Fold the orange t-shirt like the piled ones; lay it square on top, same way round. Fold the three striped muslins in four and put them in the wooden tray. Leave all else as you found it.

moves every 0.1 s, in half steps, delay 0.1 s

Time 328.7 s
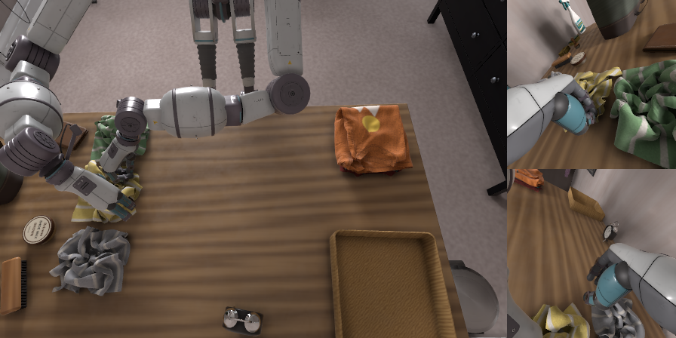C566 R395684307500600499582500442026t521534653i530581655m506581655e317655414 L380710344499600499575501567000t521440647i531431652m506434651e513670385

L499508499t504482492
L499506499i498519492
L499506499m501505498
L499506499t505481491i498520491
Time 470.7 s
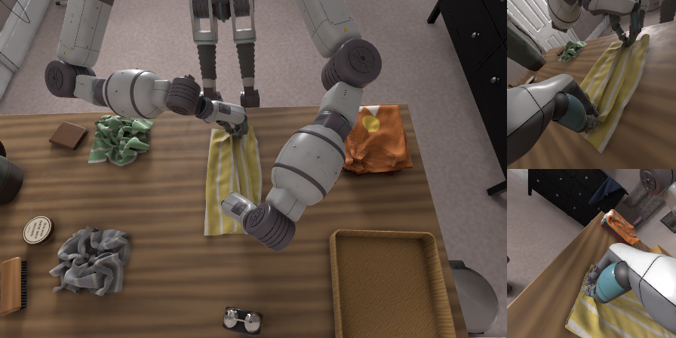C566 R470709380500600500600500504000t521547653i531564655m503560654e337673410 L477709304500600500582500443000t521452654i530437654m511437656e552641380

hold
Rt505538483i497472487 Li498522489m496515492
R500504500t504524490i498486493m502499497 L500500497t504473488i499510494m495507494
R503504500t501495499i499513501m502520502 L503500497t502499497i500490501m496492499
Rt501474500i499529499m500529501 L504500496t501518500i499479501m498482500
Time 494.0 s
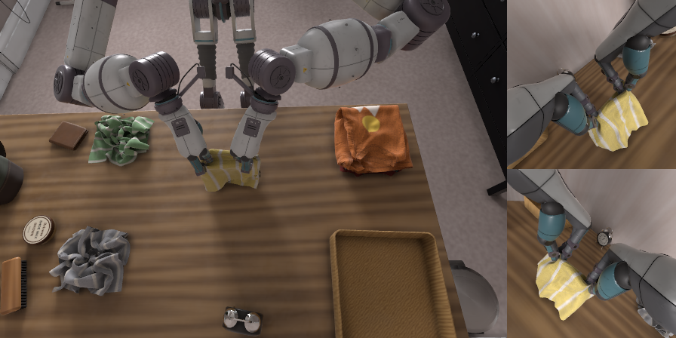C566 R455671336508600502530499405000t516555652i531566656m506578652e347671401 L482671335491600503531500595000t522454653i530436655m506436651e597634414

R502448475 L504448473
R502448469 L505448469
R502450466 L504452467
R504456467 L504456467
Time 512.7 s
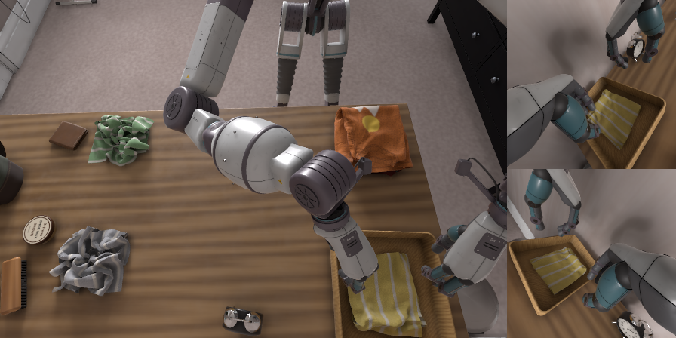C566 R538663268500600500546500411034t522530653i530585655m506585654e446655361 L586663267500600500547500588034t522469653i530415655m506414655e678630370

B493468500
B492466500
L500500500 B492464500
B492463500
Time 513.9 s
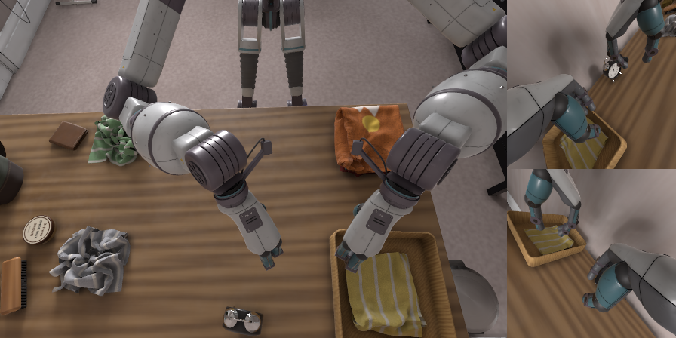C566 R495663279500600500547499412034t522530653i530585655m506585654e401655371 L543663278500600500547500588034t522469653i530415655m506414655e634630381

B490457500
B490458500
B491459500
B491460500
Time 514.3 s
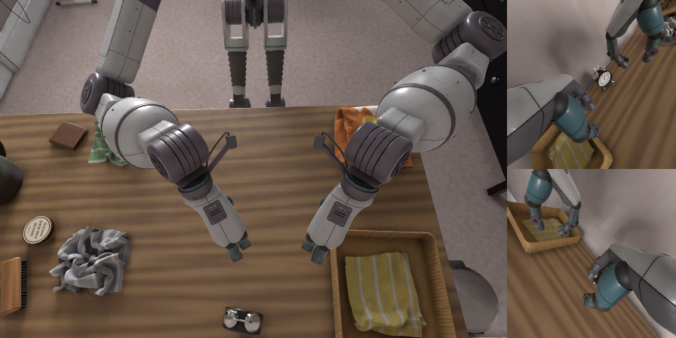C566 R475663283500600500547500412034t522530653i530585655m506585654e384655376 L524663282500600500547500588034t522469653i530415655m506414655e617630385

B491461500
B492463501
B493465500
B493467500
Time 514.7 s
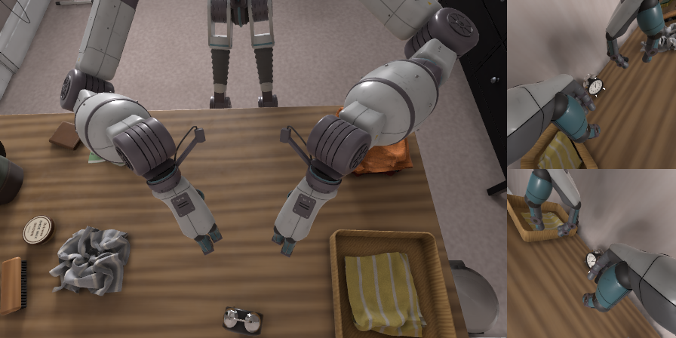C566 R460663287500600500547500412034t522530653i530585655m506585654e368655379 L508663286500600500547500588034t522469653i530415655m506414655e601630389

B493469500
B493471501
B494474500
B495477500
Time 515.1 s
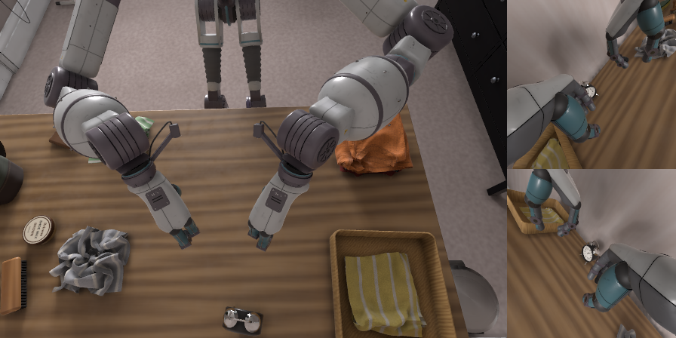C566 R448663290500600500547500412034t522530653i530585655m506585654e356655382 L496663289500600500547500588034t522469653i530415655m506414655e589630392

B496480500
B496483500
B497486500
B497489500
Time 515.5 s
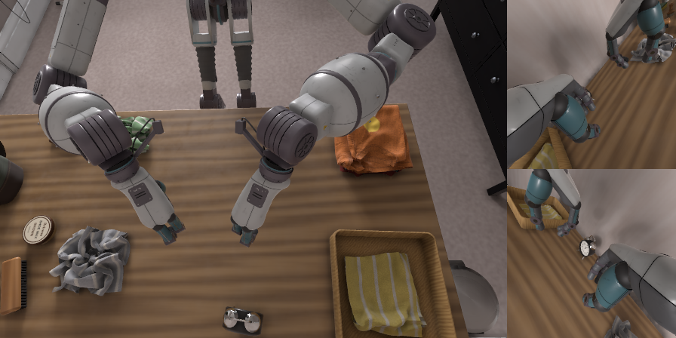C566 R439663292500600500547499412034t522530653i530585655m506585654e348655384 L487663291500600500547500588034t522469653i530415655m506414655e580630394

B498492500
B499495500
hold
hold
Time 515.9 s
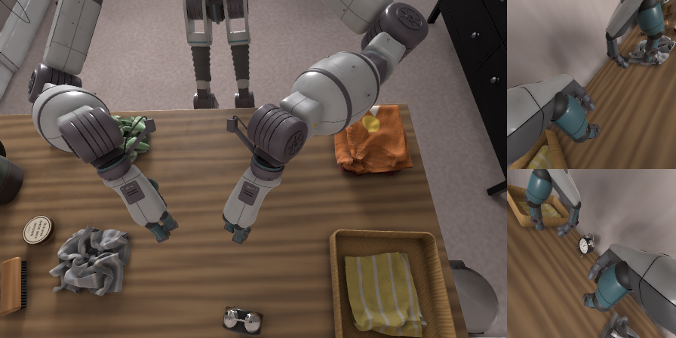C566 R436663293500600500547499412034t522530653i530585655m506585654e344655385 L484663292500600500547500588034t522469653i530415655m506414655e577630395

hold
hold
hold
hold
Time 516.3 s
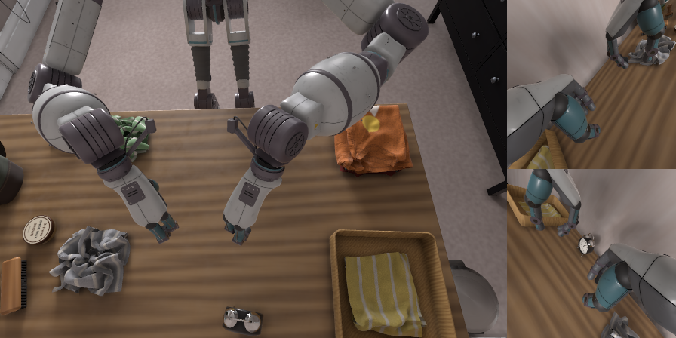C566 R436663292500600500547500412034t522530653i530585655m506585654e344655385 L484663292500600500547500588034t522469653i530415655m506414655e577630395

hold
hold
R493502513500496500500i500498500 L493502504500504500500t500498500i500501500m500501500
R483504526501492501500t500501500 L482504510499508501500t500497500i500502500
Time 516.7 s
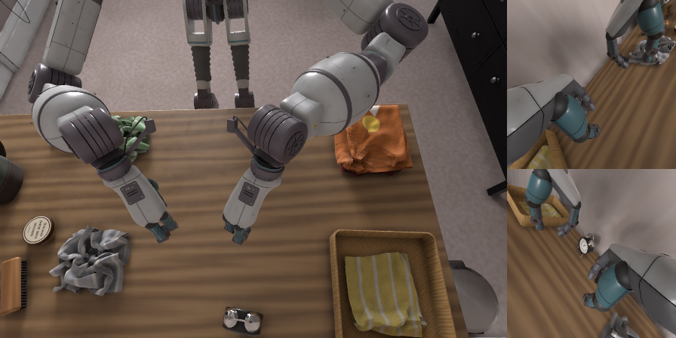C566 R436663292500600500547500412034t522530653i530585655m506585654e344655385 L484663292500600500547500588034t522469653i530415655m506414655e577630395

R471506544501488501500t500509498i500494498m500497499 L468506516499516501500t500492499i500505499m500502499
R463506556501484501500t499502500i500499500m500498500 L458508520499520501500t500499500i500501500m500501500
R457508567501480501500t500505499i500496499 L451510522499524501500m500501500
R453510571504478501500t500497501i500502501 L447512526497526503500
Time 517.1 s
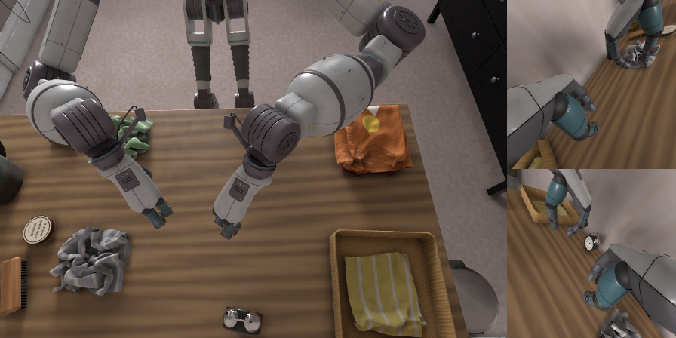C566 R431664300499600500553500415026t522535652i530581654m506584654e337656389 L479664294499600499555501584027t522464653i530418654m506416654e576631394

R452512576506478503500t500498501 L445514528497526503500
R450510577506476503500 L445514528499526504500t500501500
R452510579504476501500 L447514526499526504500e484508490
R450512577504476501500 L447512526499526504500
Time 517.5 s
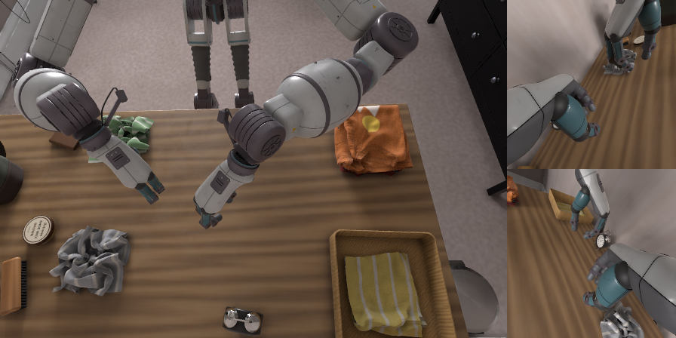C566 R420666317497600501567503426030t521533653i530582655m506583654e325658399 L466667300497600497570504571030t521467653i530417655m506417654e573634393

R450512577504478501500 L444512526497528503500
R449510579506478503500 L442514528499528501500
R450510577506478503500 L442516531497526503500
R450510577504476504500 L441516532499526504500
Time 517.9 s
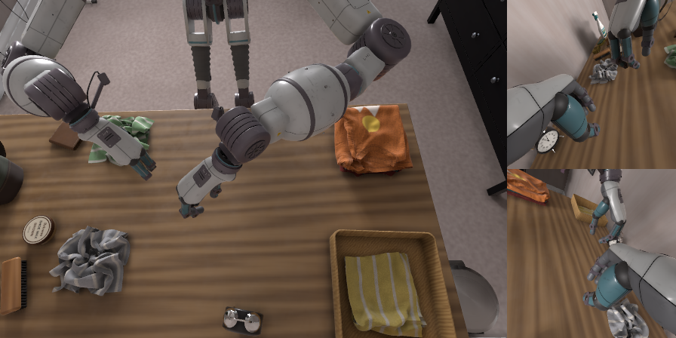C566 R411669332495600502578505437030t521533653i530583655m506583654e312657411 L455670306495600496582506556030t521467653i530417655m506417654e569636391

R452512579503476503500 L438518538500526506500
R453512580504476501500 L437518539499526504500
R456516580506474503500 L437520542497522506500e479518490
R462518580506470506500 L438520543497520506500
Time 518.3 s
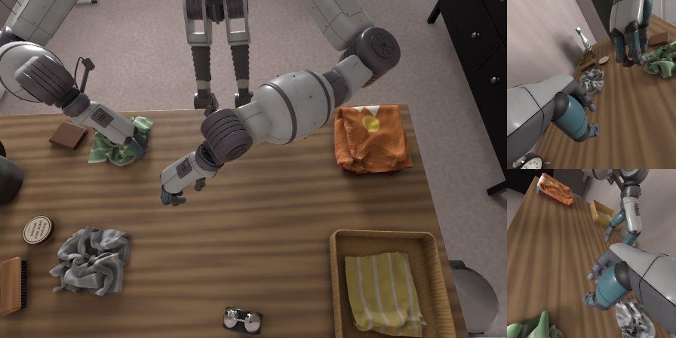C566 R401671348493600502587507451030t521533653i530583655m506583654e301654423 L443673313491600496591510541030t521467653i530417655m506417654e564641389

R470522577504468507500 L441520543499518507500
R477522572504468507500 L441522546500518506500
R483526567504470507500e474480533 L444522546500516506500
R488526564503470508500 L441522546499516507500
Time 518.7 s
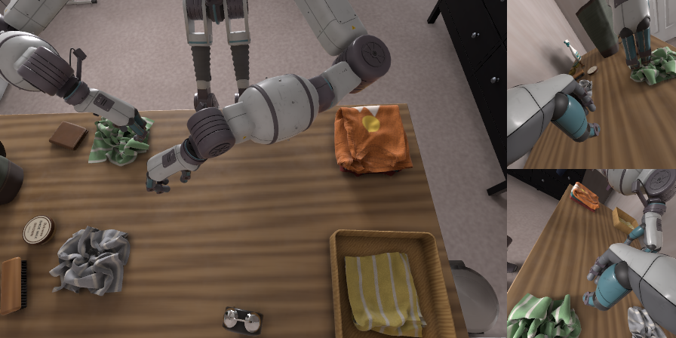C566 R395675363488599502595512470030t521533653i530583655m506583654e293651433 L431677322487599496595514529030t521467653i530417655m506417654e560645387

R492526562502468507500 L441520546499516507500
R494528561502468507500 L441524546499516507500
R492526560503470508500 L441520546499516507500
R492526560503470508500 L441522546499516507500e472522495
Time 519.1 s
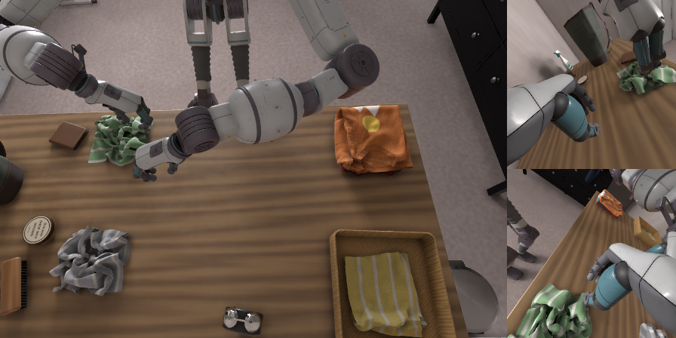C566 R393681375483598499598517491030t521533653i530583655m506583654e289648439 L419681332482598497597519518030t521467653i530417655m506417654e555650387

R494526561503470508500 L441522546500516506500
R494528561502470507500 L443522545500516506500
R494524555502472507500 L445520542499516507500
R494522550503474506500 L452518537499514507500
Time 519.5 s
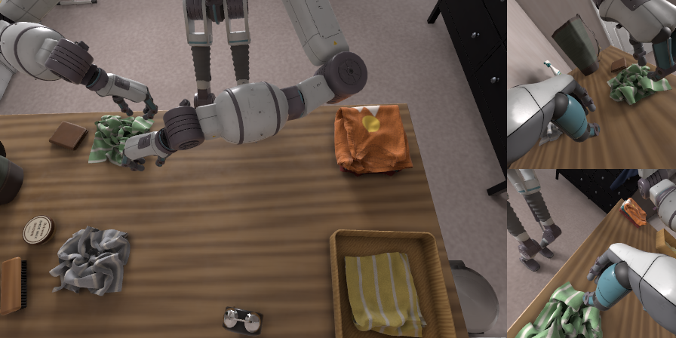C566 R392685385478597496597522509030t521533653i530583655m506583654e288647442 L408685340478598498597522509030t521467653i530417655m506417654e548655385

R496518538503480506500 L464514529500510506500
R498512528501486504500 L473510522500508503500
R499506516501492501500 L486506512
R500502506
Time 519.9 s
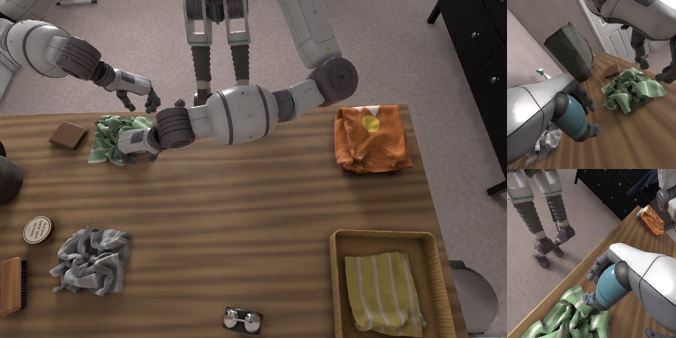C566 R391689394475597493593526524030t521533653i530583655m506583654e287647444 L400688346474597500597526500030t521467653i530417655m506417654e543659385

hold
hold
hold
R500502500499500501500 L497502503501500501500
R497506500499498501500 L492506506503502503500
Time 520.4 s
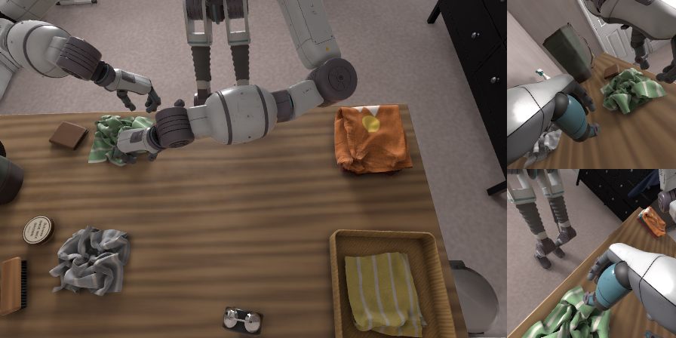C566 R391689394475597494593526525030t521533653i530583655m506583654e287647444 L400688347474597500597526500030t521467653i530417655m506417654e543659385

R494510500499496504500 L486510509506502503500
R493512499499494504500 L483512512506504503500
R493514499497494506500 L479516516507504504500
R493516499497494506500 L479518516507504504500
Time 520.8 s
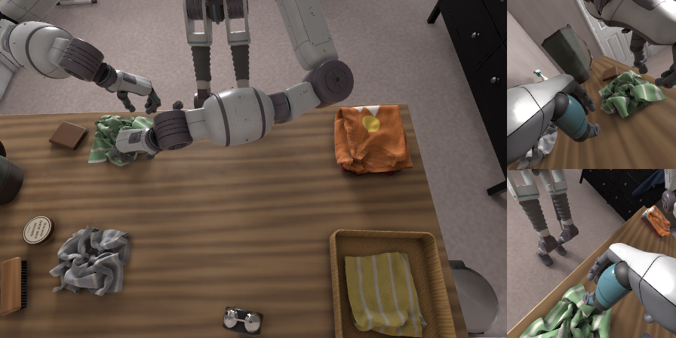C566 R390691394473596492592528528030t521533653i530583655m506583654e287647444 L397690349472596503596528499030t521467653i530417655m506417654e541661386

R493516502499492507500 L478518517507504504500
R494516500500492506500 L476516516506504506500
R493516499499494504500 L475518517506504506500
R491518497499494504500 L478518517507504504500e483512503
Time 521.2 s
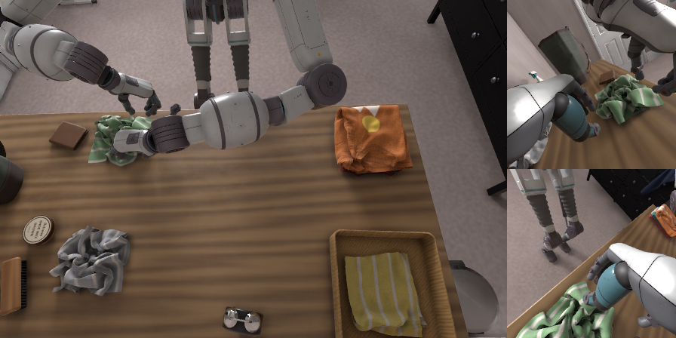C566 R388695394469595489589532532030t521533653i530583655m506583654e288648444 L392694352469595509595531498030t521467653i530417655m506417654e537665386

R492518500497494506500 L478518517507504504500
R493518499 L478518517507502504500
R494516500499496504500 L478522517506502503500
R493516499 L480524514504502501500
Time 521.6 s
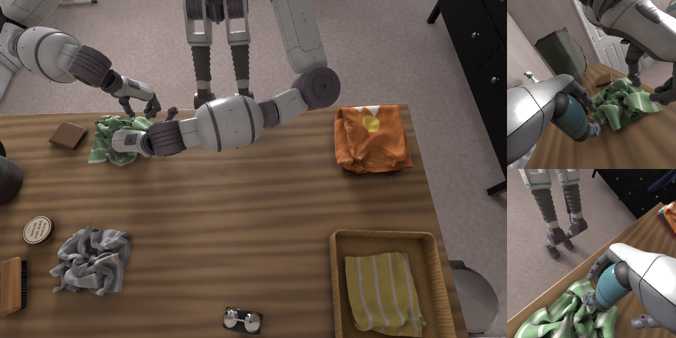C566 R387698394467594487587535534030t521533653i530583655m506583654e288649444 L387697356467593514594534497030t521467653i530417655m506417654e534668387

R493516499499496501500 L480526514504502501500
R493518499499498501500 L480524514504502501500
R494516497 L482522513
R494514497 L486522512503500500500
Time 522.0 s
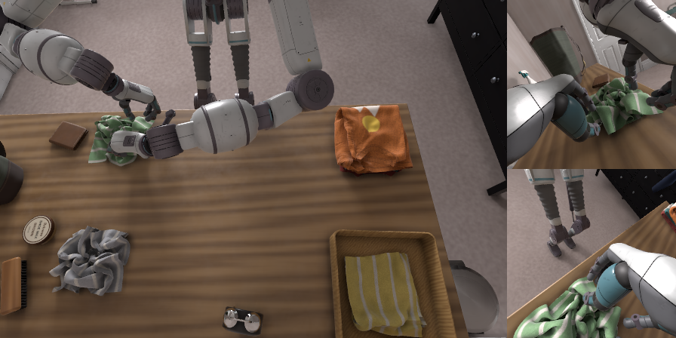C566 R385702393466593486586537536030t521533653i530583655m506583654e288649445 L383702359467593517594534497030t521467653i530417655m506417654e530671389

R494510497 L489518509
R496508499499498501500 L492512506
L494506503500502500500
R500502500500500500500
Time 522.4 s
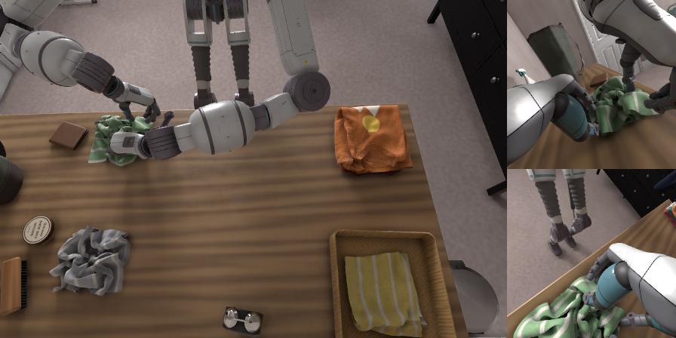C566 R384704393465593485585538536030t521533653i530583655m506583654e288650446 L381705361467592518594534497030t521467653i530417655m506417654e528673389

hold
hold
L501500501
R500502500 L500502506
R500506500 L500504508
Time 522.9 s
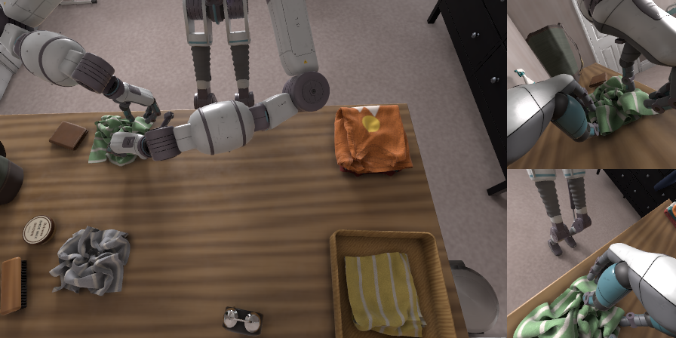C566 R384704393465593485585538536030t521533653i530583655m506583654e288650446 L381705361467592519594534496030t521467653i530417655m506417654e528673389

R500510500 L499504513
R500510500 L500502514500498500500
R500510500 L499502518
R500510500 L499502516
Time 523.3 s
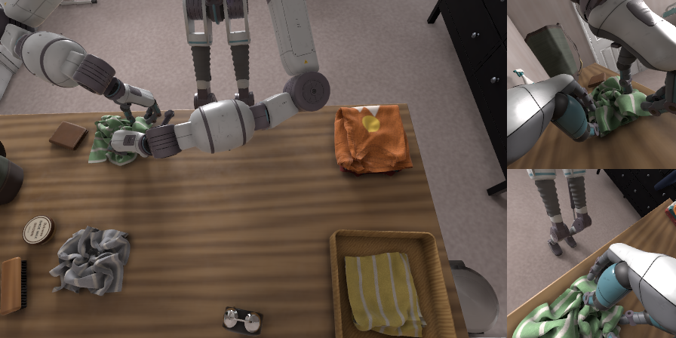C566 R384705393465593485586538536030t521533653i530583655m506583654e288650446 L381706363467592518594534497030t521467653i530417655m506417654e528674390

R500510500 L497502514
R500508500 L499500510
R500506500 L500500508
Le503494497
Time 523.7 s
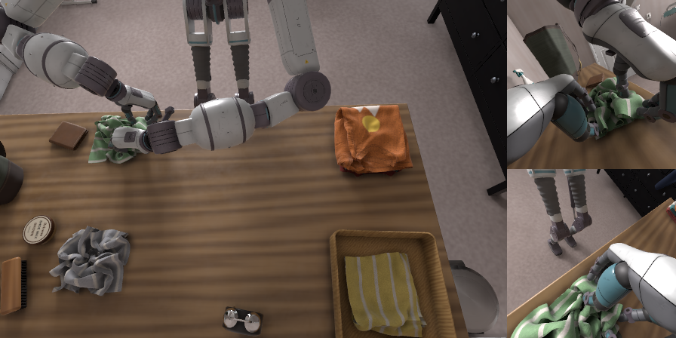C566 R384707393465593485586538536030t521533653i530583655m506583654e288651447 L381706366467592518594534497030t521467653i530417655m506417654e529675391

hold
L500500500
hold
hold
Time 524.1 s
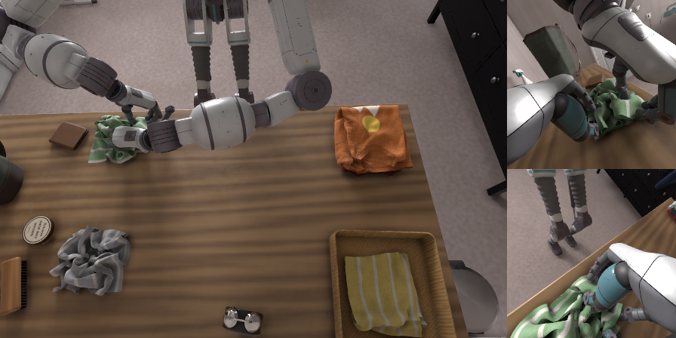C566 R384707393465593485585538536030t521533653i530583655m506583654e288651447 L381706366467592518594534497030t521467653i530417655m506417654e529674391

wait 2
R499502499 L500502500
L499504501
R499504499
R497504500 L499504501
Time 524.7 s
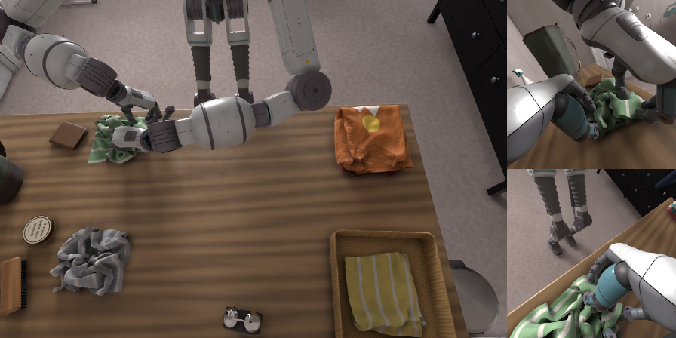C566 R384708393465593485585538536030t521533653i530583655m506583654e288651447 L381707367467592518594534497030t521467653i530417655m506417654e529674391

R497504500 L499504501
R497504500i500501500 L499506501
L497504500
R499504499i500502500
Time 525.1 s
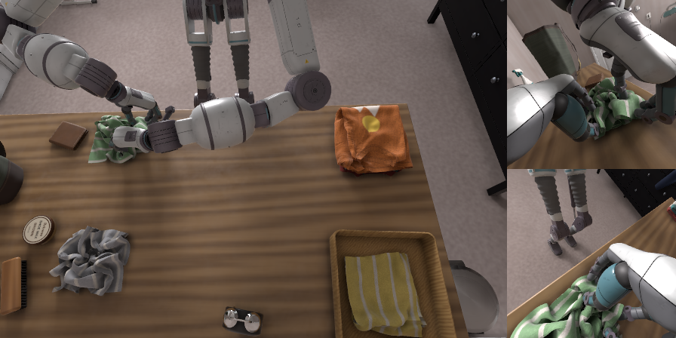C566 R384708393466593485586537536029t521533653i530582654m506583654e288651447 L381707367467592518594534497029t521467653i530417655m506417654e529675391

hold
Ri500503501
hold
Rm499500501
L500504500i501500500
R504504499i500504501 L504504496t499501501
R510504498500498500500 L508504491500502500500
R517504497501496499500m500501500 L517504486t499502501
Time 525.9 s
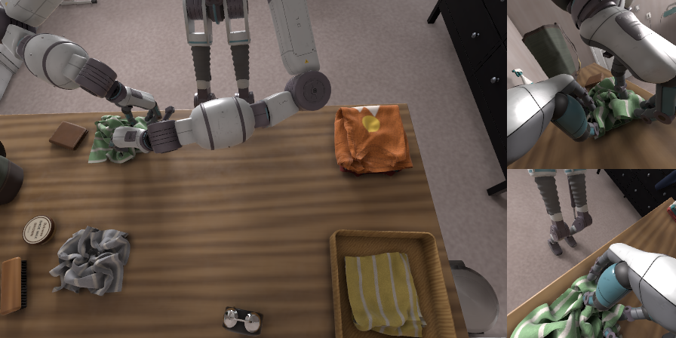C566 R384708393466593485586537536029t521533653i530582654m505583655e288651447 L381707367467593518594534497029t522466653i530417655m506417654e529674391

R521506495i501505501 L522506480497502500500t499504500
R528508494501496499500 L527510476i499500500
R532508495 L529510473496502499500t498506500
R534510494501496499500i500506501m500502501 L531512471t498507501
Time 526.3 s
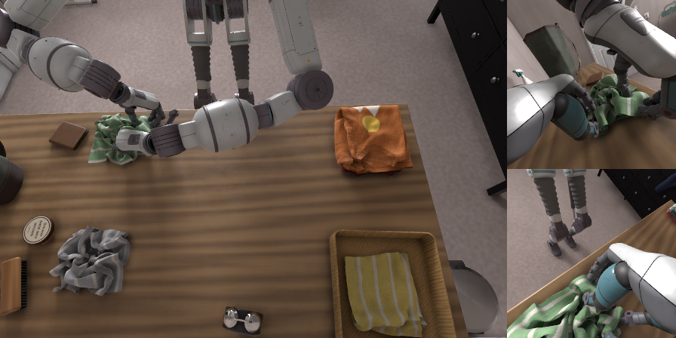C566 R388708392467593485585536538028t521533653i530581654m505582654e291654444 L384708363467593518594534496026t523464653i530417655m506417654e531674391

R534510494500496500500i500507501m500503501 L532512470496502499500t497509502
R532510492500496500500i500508502 L534514471t497510502
R532510492501496499500i500509502m500505501 L535514470497504500500t496512502
R532512492501496499500i499510502 L535516470499504499500t496514502
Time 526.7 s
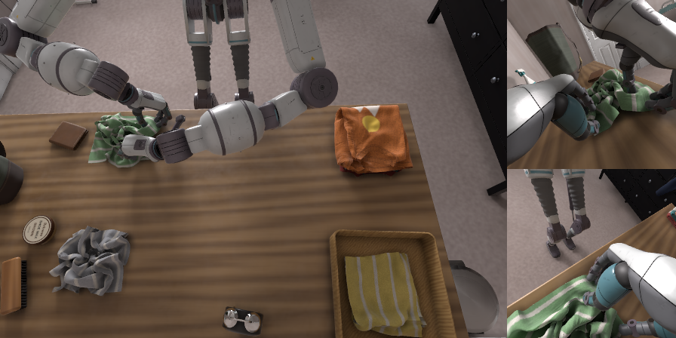C566 R394709391468593485584536541027t521533653i530580654m506581654e295659439 L390708358468593516594534494024t523461652i530417655m506417654e534673392

R532512492501494499500m500506502 L535516470497502497500t495515503
R535512492i499511502 L535516470497502497500t495517503
R535512490500496500500i500512503 L536518471t494519503
R535512490500496500500i500513503m500507503 L538518470497502500500t494520503
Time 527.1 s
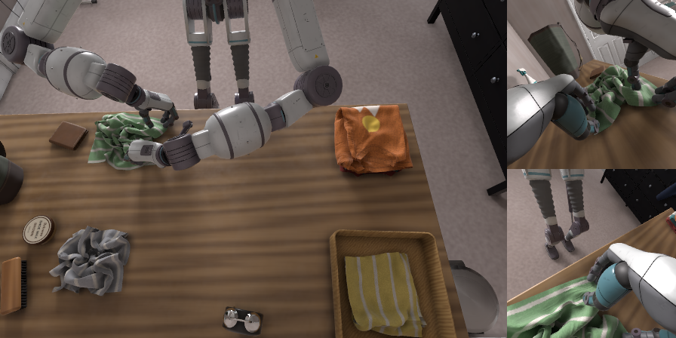C566 R400709390469594485583534544027t521533653i530579653m506581653e300663435 L396708354469594515594533492023t524460652i530417655m506417654e537671392

R534512491500496500500i500514503 L539518471497502500500t493522503
R535514492499496499500m500507503 L541520470496502499500t493523503
R535514490499496499500i500515503m500507503 L541520470t492524503
R535514490500496500500m500508503 L541520470t492525502
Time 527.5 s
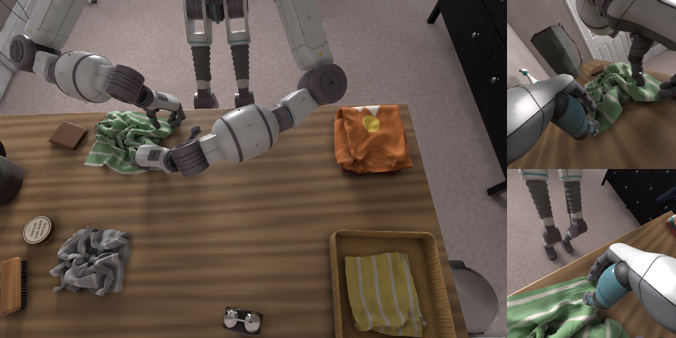C566 R407709389471594484582533546028t521533653i530580654m506582654e306667430 L403708348469594514594532490024t523461652i530417655m506417654e540670392

R535514487500496500500i500516502 L539520471499502499500t492526502
R537514488500496500500i500516502m499508502 L541522470t493526502
R537514488500496500500i500516502 L541522470499502499500t493526502
R535514490501496499500i500516502 L541522470497502500500
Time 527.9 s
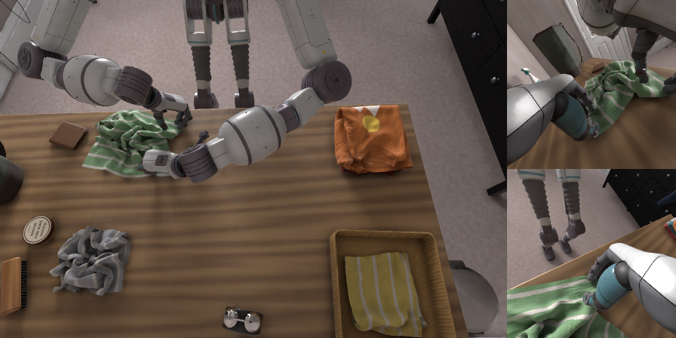C566 R414708388472595484581533549029t521533653i530582654m506583654e311670425 L410708343470595513594531489027t521464653i530417655m506417654e543669392

R534514488500496500500 L542522471497502500500t494526502
R535512490500496500500 L542522471499502499500
R537512488499496499500i499515502 L542522471499502499500t495525501
R537514488499496499500 L541522470
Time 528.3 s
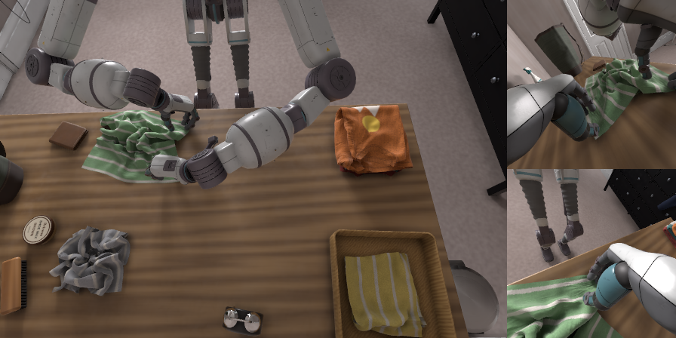C566 R419708386473595484580532552031t521533653i530583654m506584654e317673421 L416708339471595512594530487029t520466653i530417655m506417654e545667393

R535514487500496500500i499513502m500504502 L542522471497502500500
R537512488500496500500 L542522471t496522501
R537512488m500503502 L542522471t497520501
R535514490499498499500i500511502 L543522470500502500500t497518501
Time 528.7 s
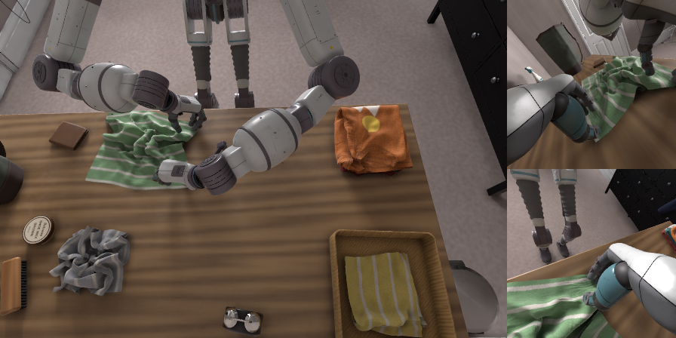C566 R427708385474595484578530555032t521533653i530585655m506585655e323675416 L424707333472596510595529486034t520471654i530417655m506417654e548666393

R535514490499496499500 L542520471497502500500
R535512490500496500500m499503501 L542520471t497517501
R537512488500496500500i499511501m499503501 L541520473499502501500t498515501
R534512488i499510501m499502501 L539520474500502500500t498514501
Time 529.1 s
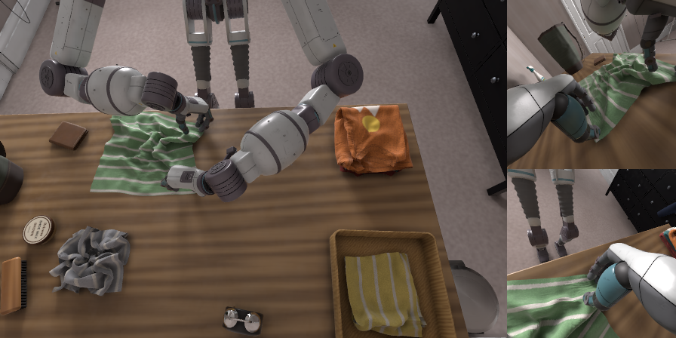C566 R433708383476596483577530557032t521533653i530585655m506585655e329677413 L431707328473596509595528484035t520472654i530417655m506417654e550664393

R530512490499496499500m500502500 L535518475t498513501
R525510491i500509501m500502500 L529518478500502500500t498512501
R520510494 L522516483499502501500t498511501
R513510496i500508502 L515516490
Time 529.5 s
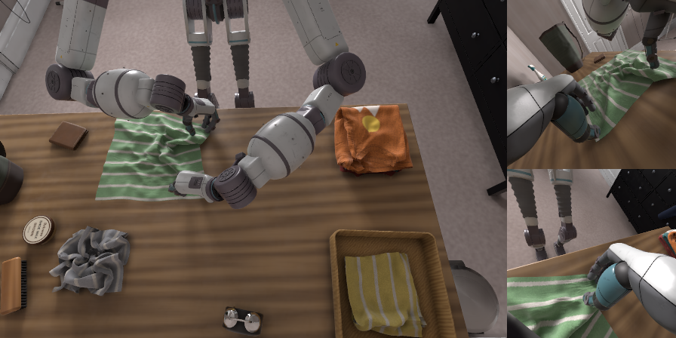C566 R439708382477596483575529559032t521533653i530585655m505585655e334678410 L437708324474596509595527483034t521472654i530417655m506417654e551663393

Rm500500501 Lt498510501
Lt498509500
Ri499508501m501500500 Lt498508500
Lt499507500
